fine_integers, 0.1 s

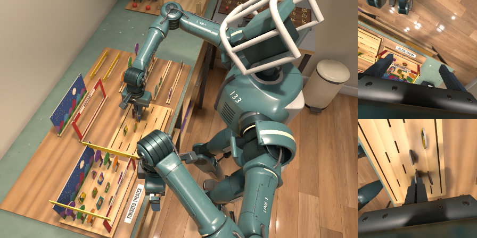R 460 -97 97, 0 0 -100, 97 -25 0, 2. L 350 327 328, 0 0 -100, 0 100 0, 110. Base. Camera 314 617 1046, -2 -58 -81, -100 -1 4
46024,-9749,9665,-24851,-19191,-16,200,34999,32682,32750,20,-31414,9,11000,0,0,0

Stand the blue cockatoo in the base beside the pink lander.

45934,-9730,9128,-24845,-19214,-18,2,35000,32677,32754,18,-31415,8,11000,-22,-13,0
